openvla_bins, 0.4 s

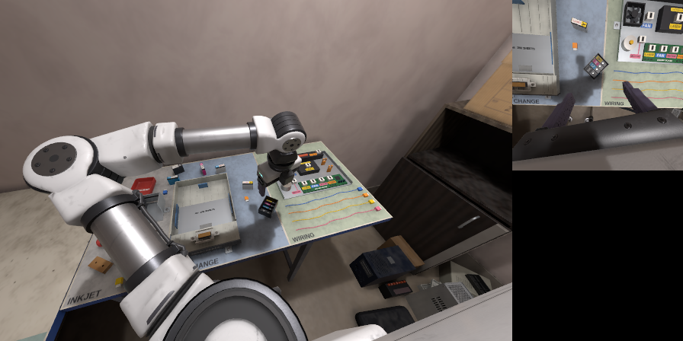R 60 46 535, -1 55 83, 85 -43 29, 88. Base. Camera 605, 0 -72 -70

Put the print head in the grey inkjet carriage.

126 145 177 138 52 103 204 128 128 128
